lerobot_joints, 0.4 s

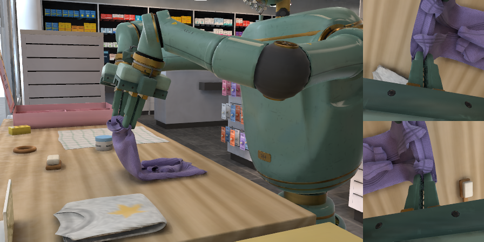R joints 98 26 -77 98 109 -102 13, 567 -50 142, 26 22 -94, 97 -4 26, 4. L joints 93 24 -70 98 108 -109 16, 565 48 141, 26 -21 -94, -97 -5 -25, 4. Torso joints 224. Base. Camera 781 823 267, -40 -90 -15, -92 40 1
{"right_j1.pos": 98.5, "right_j2.pos": 26.1, "right_j3.pos": -77.1, "right_j4.pos": 98.1, "right_j5.pos": 108.6, "right_j6.pos": -101.6, "right_j7.pos": 13.1, "right_grip.pos": 4, "left_j1.pos": 93.2, "left_j2.pos": 24.3, "left_j3.pos": -70.2, "left_j4.pos": 98.2, "left_j5.pos": 107.9, "left_j6.pos": -109.3, "left_j7.pos": 16.0, "left_grip.pos": 3, "t1.pos": 223.8, "forward.pos": 0.0, "left.pos": 0.0, "turn_left.pos": 0.0}

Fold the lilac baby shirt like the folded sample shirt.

{"right_j1.pos": 98.8, "right_j2.pos": 27.7, "right_j3.pos": -77.8, "right_j4.pos": 103.2, "right_j5.pos": 107.6, "right_j6.pos": -101.5, "right_j7.pos": 16.6, "right_grip.pos": 5, "left_j1.pos": 93.2, "left_j2.pos": 25.8, "left_j3.pos": -71.0, "left_j4.pos": 103.3, "left_j5.pos": 107.1, "left_j6.pos": -109.1, "left_j7.pos": 18.9, "left_grip.pos": 0, "t1.pos": 223.8, "forward.pos": 0.0, "left.pos": -0.1, "turn_left.pos": 0.0}
